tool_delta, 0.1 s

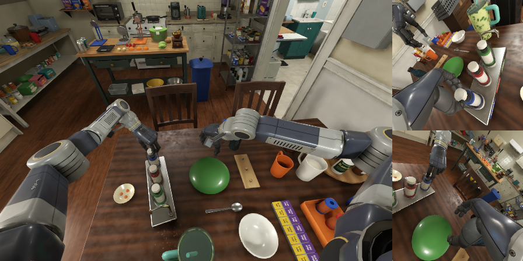R 57 488 388, 0 100 0, -56 0 83, 56, tips 16 11 125, 24 83 126, 6 82 126, -10 40 66, -22 39 59. L -222 593 450, 0 100 0, -93 0 37, 28, tips 13 -23 124, 24 -65 125, 5 -67 125, -10 -43 56, -22 -42 51. Base. Camera 777, 0 71 70, 100 0 0

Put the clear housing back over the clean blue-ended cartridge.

R499500500t500500500i500501500m500500500r500500500l500500500 L498501501500500479506t499504500i499496500m500496500r500500500l500500500 B500500500
